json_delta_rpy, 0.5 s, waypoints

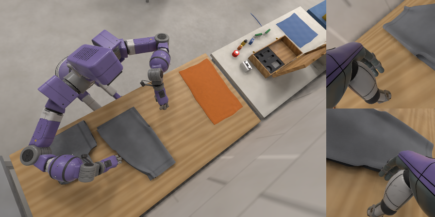R 478 -320 870, -9 -17 -98, 47 86 -19, 68, tips 15 5 124, 21 89 125, 4 89 126, -13 89 122. L 500 135 952, 0 0 -100, -91 41 0, 41, tips 15 -19 125, 21 -75 126, 4 -75 126, -13 -75 122. Base. Camera 630 -184 1868, -9 32 -94, 80 59 12

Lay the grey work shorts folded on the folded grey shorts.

{"right": {"position": {"x": 1.0, "y": 12.8, "z": 23.4}, "rotation": {"roll": 2.8, "pitch": -1.3, "yaw": -12.1}, "grip": 0.73, "thumb": {"thumb_x": 0.1, "thumb_y": -1.1, "thumb_z": 0.0}, "index": {"index_x": 0.0, "index_y": 0.7, "index_z": -0.1}, "middle": {"middle_x": 0.0, "middle_y": 0.8, "middle_z": 0.0}, "ring": {"ring_x": 0.0, "ring_y": 0.8, "ring_z": -0.1}}, "left": {"position": {"x": 9.4, "y": -36.0, "z": -3.9}, "rotation": {"roll": 0.0, "pitch": 0.1, "yaw": 1.1}, "grip": 0.73, "thumb": {"thumb_x": 0.0, "thumb_y": 14.5, "thumb_z": 0.0}, "index": {"index_x": 0.0, "index_y": -14.3, "index_z": 0.0}, "middle": {"middle_x": 0.0, "middle_y": -14.0, "middle_z": 0.0}, "ring": {"ring_x": 0.0, "ring_y": -14.1, "ring_z": 0.0}}}
